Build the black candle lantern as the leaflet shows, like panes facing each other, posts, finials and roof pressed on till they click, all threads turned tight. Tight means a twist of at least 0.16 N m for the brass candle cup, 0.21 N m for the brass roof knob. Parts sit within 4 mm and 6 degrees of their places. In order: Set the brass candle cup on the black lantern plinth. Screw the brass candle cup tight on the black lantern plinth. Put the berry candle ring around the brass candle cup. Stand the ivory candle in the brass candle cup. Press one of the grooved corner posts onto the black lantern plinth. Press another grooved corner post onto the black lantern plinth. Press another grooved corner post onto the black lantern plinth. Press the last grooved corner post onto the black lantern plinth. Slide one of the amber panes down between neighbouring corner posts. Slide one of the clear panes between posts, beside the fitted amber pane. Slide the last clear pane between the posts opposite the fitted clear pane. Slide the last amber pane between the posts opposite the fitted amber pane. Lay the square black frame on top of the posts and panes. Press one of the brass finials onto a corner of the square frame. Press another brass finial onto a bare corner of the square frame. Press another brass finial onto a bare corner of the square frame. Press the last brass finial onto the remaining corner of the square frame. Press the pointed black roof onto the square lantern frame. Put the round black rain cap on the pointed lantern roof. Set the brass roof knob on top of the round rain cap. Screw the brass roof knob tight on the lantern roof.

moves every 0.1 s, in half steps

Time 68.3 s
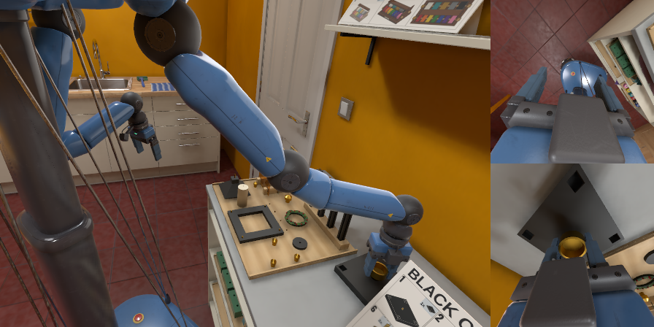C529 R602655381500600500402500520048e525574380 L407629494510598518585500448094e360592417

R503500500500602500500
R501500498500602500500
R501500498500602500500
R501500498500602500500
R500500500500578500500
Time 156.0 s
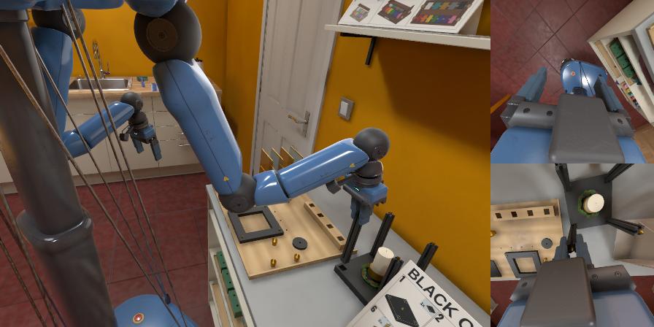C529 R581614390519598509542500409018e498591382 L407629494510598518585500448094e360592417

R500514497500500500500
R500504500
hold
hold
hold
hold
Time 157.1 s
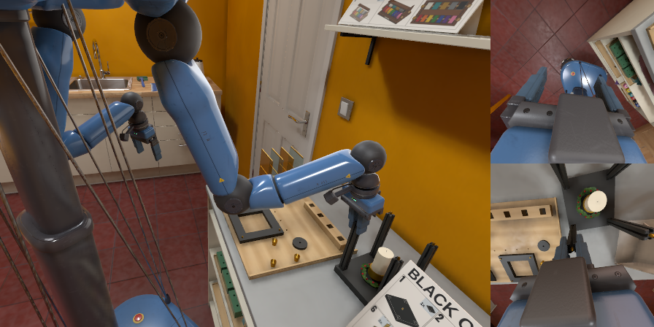C529 R581622389519598509542500409018e496592381 L407629494510598518585500448094e360592417

R500516500
R500508500
hold
R500504500
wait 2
R500508500
R500514500
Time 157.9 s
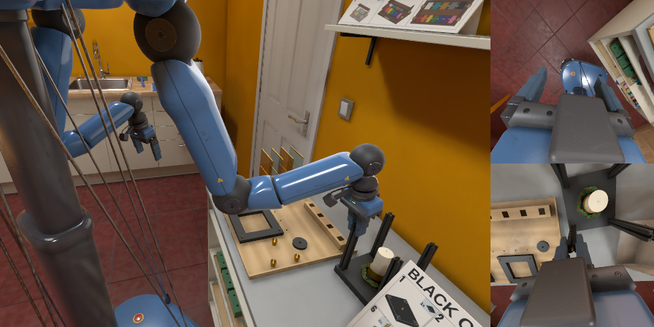C529 R581623389519598509542500409018e495592381 L407629494511598518585500448094e360592417

R500518500
R500522500
R500524500
R503526500
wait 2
R500516500
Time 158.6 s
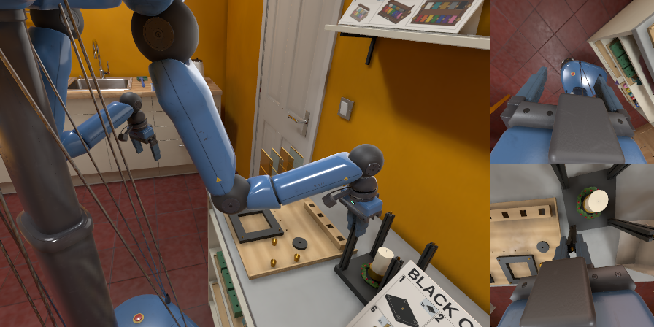C529 R581623389520598509542500409018e495592381 L406629494511598518585500448094e360592417

R500506500
R500500500
R500496500
hold
hold
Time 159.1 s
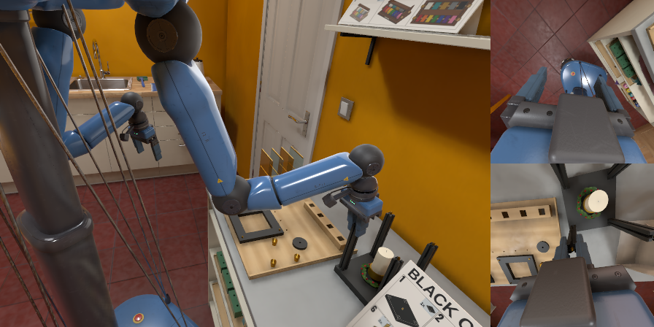C529 R581623389519598509542500409018e494592381 L407629494510598518585500448094e360592417

R500498500
R500502500500500500511
hold
hold
hold
hold
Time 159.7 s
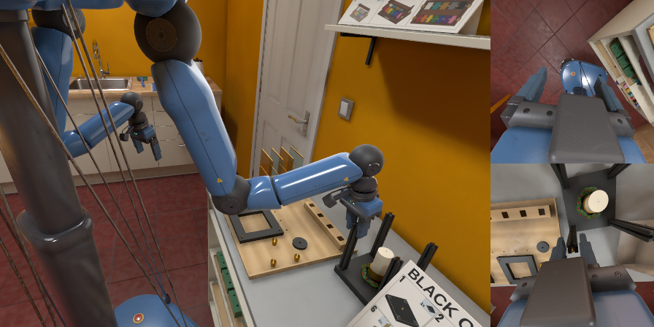C529 R581623389520598509542500409029e494592381 L407629494510598518585500448094e360592417

hold
hold
hold
R500488500
R500474500
R500458500
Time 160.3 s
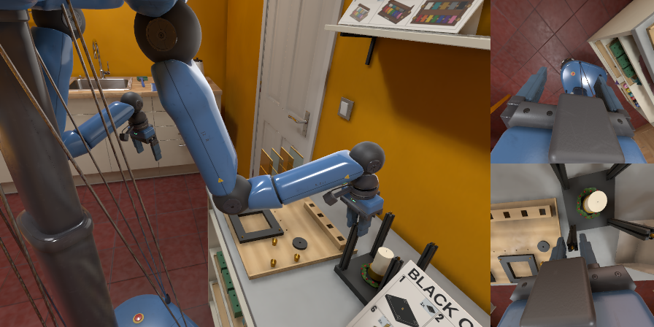C529 R581621389520598509542500409029e495592381 L407629494510598518585500448094e360592417

R500448503500498500500
R500454524502490501500
R501466550503482500494
R500482572504474498500
R498494588504470498500
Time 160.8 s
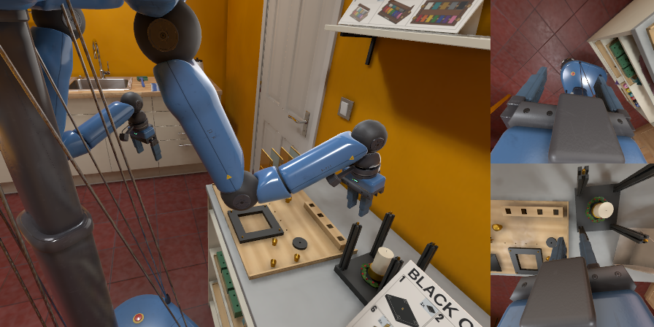C529 R581610399519597513553501415029e500590384 L407629494510598518585500448094e360592417

R491502595505468496500
R488504595505466496500
R484506594507466497500
R479506594507466497500
R475504593508466496500
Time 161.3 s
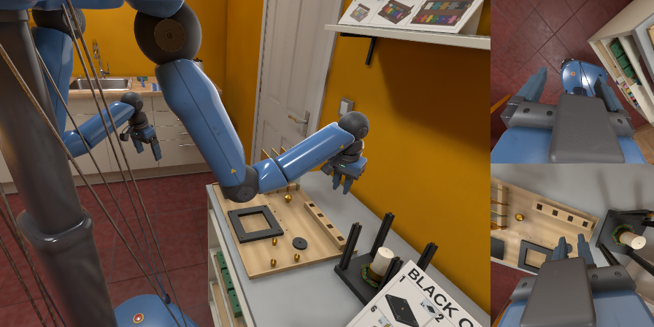C529 R578612423516596522575502434023e499590391 L407629494510598518585500448094e360592417

R469504594508466496500
R465504593507466497500
R461504592507466497500
R456502592507468497500
R453502589508468499500
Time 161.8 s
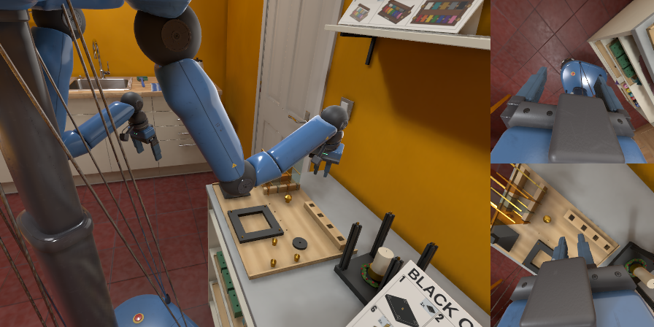C529 R568613451510594533593503464023e497590398 L407629494510598518585500448094e360592417

R448502589508466499500
R444502588510466497500
R439502584510468497500
R435502579508468499500
R431502579508468499500
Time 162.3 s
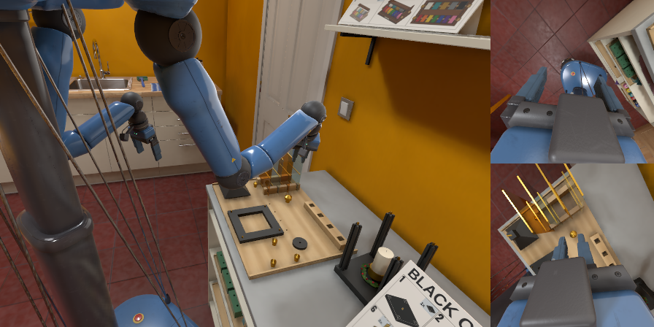C529 R552614475500591541600502495023e494589404 L407629494510598518585500448094e360592417

R428502576508468499500
R424502571510468500500
R426502565510468500500
R430504556507472500500
R440506546506478499500
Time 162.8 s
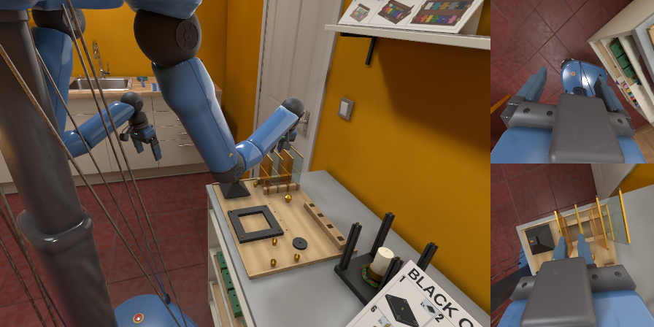C529 R532615494487588546597501525023e489589410 L407629494510598518585500448094e360592417

R459510530506486499500
R477512515504492501500
R489508505
hold
hold
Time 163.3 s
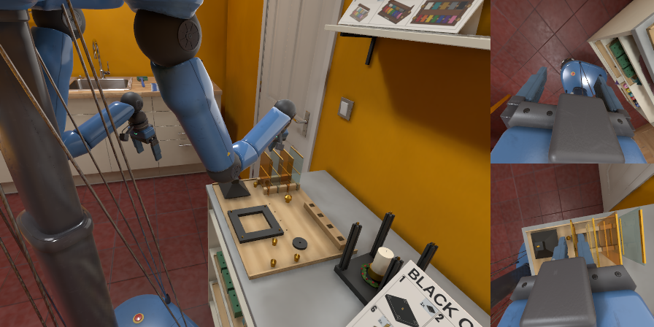C529 R525617498484587547595500532023e487589410 L407629494510598518585500448094e360592417

hold
R502510501
R502520501
R502534501
R502544501
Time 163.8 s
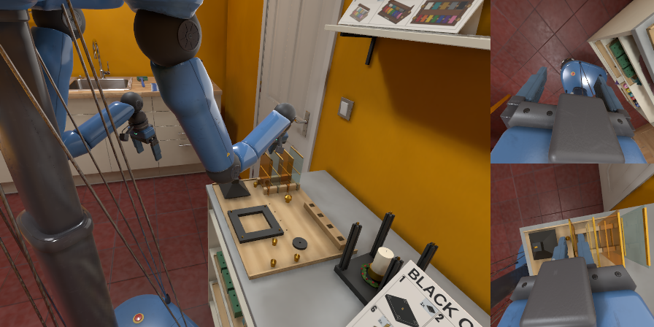C529 R526621499484586548595500532023e487590410 L407629494510598518585500448094e360592417

R501548498
R500548497
R498538499
R500526500
R500512500
